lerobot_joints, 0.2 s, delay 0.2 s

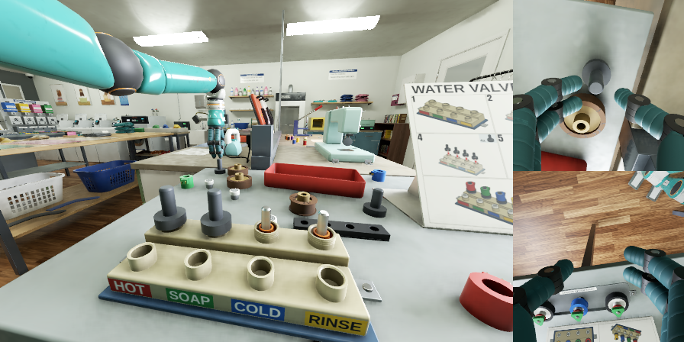R joints 102 89 -65 116 115 -101 -68, 361 -292 242, 1 0 -100, -52 86 0, 49, tips 0 -34 146, 12 33 147, -12 33 147. L joints 67 72 -41 42 -102 97 25, 496 613 77, 1 -1 -100, 74 68 0, 31, tips 0 25 145, 12 -24 147, -12 -24 146. Torso joints 483. Base. Camera 172 68 186, 66 70 -28, 73 -68 0
{"right_j1.pos": 101.6, "right_j2.pos": 88.9, "right_j3.pos": -65.3, "right_j4.pos": 116.0, "right_j5.pos": 115.3, "right_j6.pos": -101.0, "right_j7.pos": -67.6, "right_grip.pos": 39, "right_thumb_x.pos": 0.0, "right_thumb_y.pos": -33.8, "right_thumb_z.pos": 145.8, "right_index_x.pos": 11.5, "right_index_y.pos": 32.7, "right_index_z.pos": 146.8, "right_middle_x.pos": -11.5, "right_middle_y.pos": 32.7, "right_middle_z.pos": 146.8, "left_j1.pos": 67.1, "left_j2.pos": 72.1, "left_j3.pos": -41.1, "left_j4.pos": 41.6, "left_j5.pos": -101.7, "left_j6.pos": 96.9, "left_j7.pos": 25.2, "left_grip.pos": 25, "left_thumb_x.pos": 0.0, "left_thumb_y.pos": 24.5, "left_thumb_z.pos": 145.3, "left_index_x.pos": 11.5, "left_index_y.pos": -24.0, "left_index_z.pos": 147.0, "left_middle_x.pos": -11.5, "left_middle_y.pos": -23.9, "left_middle_z.pos": 146.3, "t1.pos": 483.3, "forward.pos": 0.0, "left.pos": 0.0, "turn_left.pos": 0.0}

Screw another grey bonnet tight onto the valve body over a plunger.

{"right_j1.pos": 101.6, "right_j2.pos": 88.9, "right_j3.pos": -65.3, "right_j4.pos": 116.0, "right_j5.pos": 115.3, "right_j6.pos": -101.0, "right_j7.pos": -67.6, "right_grip.pos": 40, "right_thumb_x.pos": 0.0, "right_thumb_y.pos": -34.9, "right_thumb_z.pos": 145.7, "right_index_x.pos": 11.5, "right_index_y.pos": 33.1, "right_index_z.pos": 146.9, "right_middle_x.pos": -11.5, "right_middle_y.pos": 33.1, "right_middle_z.pos": 146.9, "left_j1.pos": 64.2, "left_j2.pos": 71.2, "left_j3.pos": -41.1, "left_j4.pos": 41.9, "left_j5.pos": -101.2, "left_j6.pos": 94.0, "left_j7.pos": 25.3, "left_grip.pos": 21, "left_thumb_x.pos": 0.0, "left_thumb_y.pos": 22.5, "left_thumb_z.pos": 145.3, "left_index_x.pos": 11.5, "left_index_y.pos": -21.0, "left_index_z.pos": 146.0, "left_middle_x.pos": -11.5, "left_middle_y.pos": -22.9, "left_middle_z.pos": 146.3, "t1.pos": 483.3, "forward.pos": 0.1, "left.pos": -0.1, "turn_left.pos": 0.0}
